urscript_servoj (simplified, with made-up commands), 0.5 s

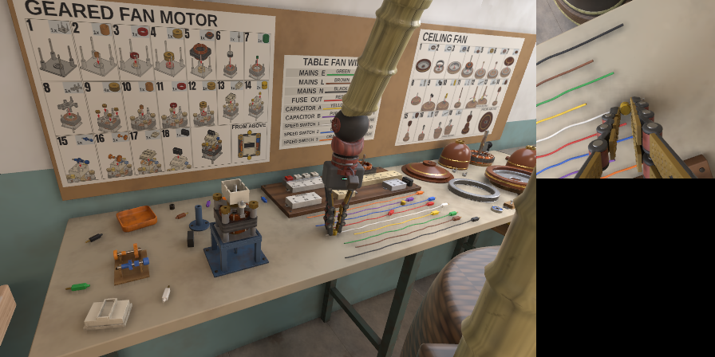R joints -20 22 43 92 1 23 15, 508 177 24, 0 1 -100, -8 100 1, 14. Torso joints 273. Camera -174 368 459, 91 -1 -41, 1 -100 4
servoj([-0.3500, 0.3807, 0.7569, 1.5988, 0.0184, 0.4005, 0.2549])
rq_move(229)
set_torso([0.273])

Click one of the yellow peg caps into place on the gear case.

servoj([-0.4392, 0.2847, 0.7048, 1.6400, 0.0131, 0.5057, 0.3580])
rq_move(255)
